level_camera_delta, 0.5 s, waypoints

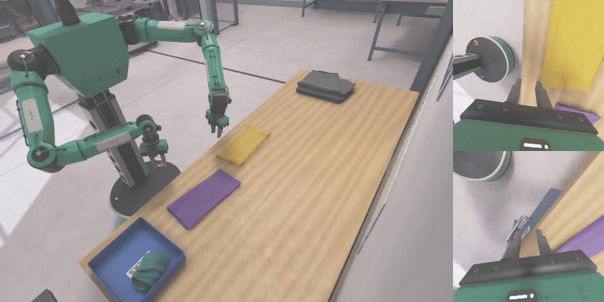R -380 763 789, 2 99 -13, 100 -1 9, 33. L -127 739 964, -18 98 10, 70 20 -69, 30. Base. Camera 1646, -7 67 74, 99 10 0

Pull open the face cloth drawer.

R459512501484447492500 L500500500
